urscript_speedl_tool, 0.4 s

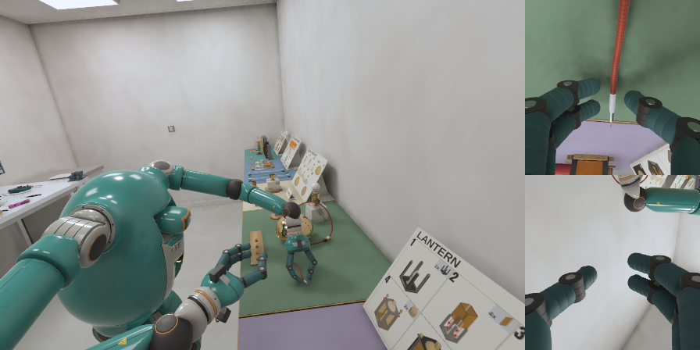R -54 345 472, 54 1 84, -84 -1 54, 28, tips 0 -23 146, 12 22 147, -12 22 147. L 90 615 696, 8 88 -47, 99 -1 16, 22, tips 0 20 146, 12 -19 146, -12 -19 147. Base. Camera 643, -3 30 95, 100 10 0

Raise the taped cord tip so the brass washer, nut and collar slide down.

speedl(in_tool([0.000, 0.000, 0.000, 0.00, 0.00, 0.00]), a=5) # right
rq_move(198) # right
set_thumb([0.000, 0.000, 0.000]) # right
set_index([0.000, 0.000, 0.000]) # right
set_middle([0.000, 0.000, 0.000]) # right
speedl(in_tool([0.000, 0.000, 0.019, 0.00, 0.00, 0.00]), a=5) # left
rq_move(213) # left
set_thumb([0.000, -0.006, 0.000]) # left
set_index([0.000, 0.003, 0.000]) # left
set_middle([0.000, 0.005, 0.000]) # left
set_base([0.000, 0.000, 0.000])
